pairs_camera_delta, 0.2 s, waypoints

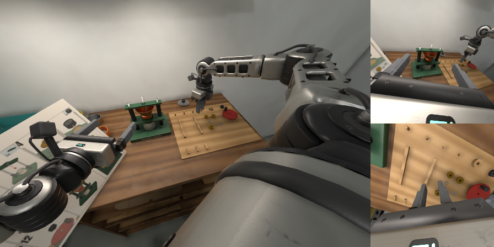R 76 -74 644, -3 70 71, 62 -54 57, 28. L -208 6 367, 10 -56 82, 99 7 -8, 106. Base. Head -44 44. Camera 500, 0 -72 -69

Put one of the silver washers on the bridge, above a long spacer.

R: position x=+37 y=+16 z=+24 rotation rx=-1.0 ry=+6.9 rz=+5.4 | L: position x=+0 y=+0 z=+0 | base forward=+0 left=+0 turn_left=+0.0
